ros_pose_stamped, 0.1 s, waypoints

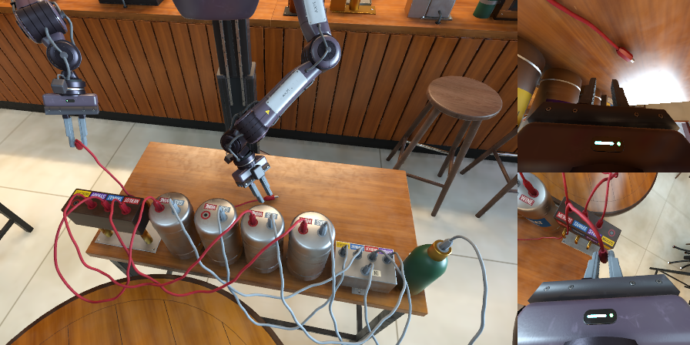R 558 -306 334, 54 -3 -84, 39 -87 28, 15. L 519 170 76, 36 44 -82, -77 64 0, 28. Base. Camera 1054 225 859, -62 -8 -78, -9 100 -3
right_pose: {position: {x: 0.5578, y: -0.3063, z: 0.3337}, orientation: {x: 0.931, y: 0.236, z: 0.267, w: 0.084}}
right_gripper: {position: 0.0155}
left_pose: {position: {x: 0.5190, y: 0.1700, z: 0.0761}, orientation: {x: -0.405, y: 0.864, z: 0.128, w: 0.271}}
left_gripper: {position: 0.0280}
base: {forward: 0.0000, left: 0.0000, turn_left: 0.000}

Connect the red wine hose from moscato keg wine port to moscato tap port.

right_pose: {position: {x: 0.5580, y: -0.3067, z: 0.3336}, orientation: {x: 0.929, y: 0.240, z: 0.269, w: 0.082}}
right_gripper: {position: 0.0000}
left_pose: {position: {x: 0.5030, y: 0.1744, z: 0.0762}, orientation: {x: -0.525, y: 0.796, z: 0.165, w: 0.252}}
base: {forward: -0.0002, left: 0.0002, turn_left: 0.001}
